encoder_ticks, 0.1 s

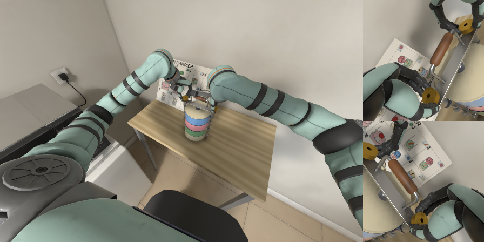R joints 81 24 -61 96 85 -119 120, 491 37 237, 1 0 -100, 100 -1 1, 20, tips 12 24 104, 20 54 105, 5 59 105. L joints 51 46 -25 104 91 -102 46, 521 177 237, 0 0 -100, -84 54 1, 22, tips 14 -23 104, 20 -58 105, 6 -56 105. Torso joints 355. Base. Head 20 47. Camera 85 30 593, 61 23 -76, 34 -94 -1
2969,2320,1356,3144,3019,693,3417,20,12,24,104,20,54,105,5,59,105,2627,2567,1766,3227,3088,882,2574,22,14,-23,104,20,-58,105,6,-56,105,355,0,0,2048,2275,2585

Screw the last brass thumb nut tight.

3041,2282,1289,3076,3148,564,3705,5,13,34,102,19,49,104,5,53,104,2630,2553,1797,3153,3212,889,2316,6,13,-32,102,19,-52,104,6,-52,104,355,0,0,2048,2274,2585
